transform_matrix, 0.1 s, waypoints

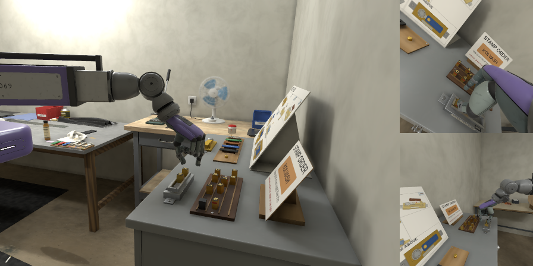R 647 271 1014, 0 0 -100, 100 8 0, 11, tips 15 26 122, 15 69 123, 6 36 86, -9 31 77, -18 32 69. Base. Camera 870 -349 1260, -30 92 -24, 95 32 4
matrix: -0.079 0.997 -0.003 0.647 0.997 0.079 -0.001 0.271 -0.001 -0.004 -1.000 1.014; gripper: 0.011; thumb: 0.015 0.026 0.122; index: 0.015 0.069 0.123; middle: 0.006 0.036 0.086; ring: -0.009 0.031 0.077; little: -0.018 0.032 0.069
base: 0.000 0.000 0.000

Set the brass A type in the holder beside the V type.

matrix: -0.062 0.998 -0.003 0.682 0.998 0.062 0.003 0.293 0.003 -0.003 -1.000 1.014; gripper: 0.012; thumb: 0.015 0.025 0.122; index: 0.015 0.068 0.123; middle: 0.007 0.036 0.086; ring: -0.009 0.031 0.078; little: -0.018 0.032 0.071
base: -0.001 0.000 0.000
